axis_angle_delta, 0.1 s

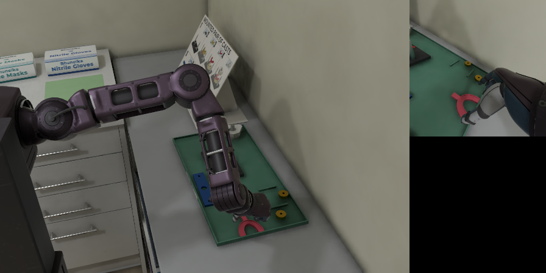R 7 -603 68, 33 10 -94, 30 -95 0, 49, tips 13 -3 105, 12 81 106, 5 37 62, -8 34 55, -18 33 50. Base. Camera -825 -430 903, 82 -6 -57, -9 -100 -3

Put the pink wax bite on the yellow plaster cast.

position: -1.1 -0.3 -0.5; rotation: 0.02 -0.01 -1.00 4.8; gripper: 5.1; thumb: 0.0 -0.2 0.0; index: 0.0 0.2 0.0; middle: 0.0 0.0 -0.1; ring: 0.0 0.0 -0.1; little: 0.0 0.0 0.0
base: 0.0 0.0 0.0
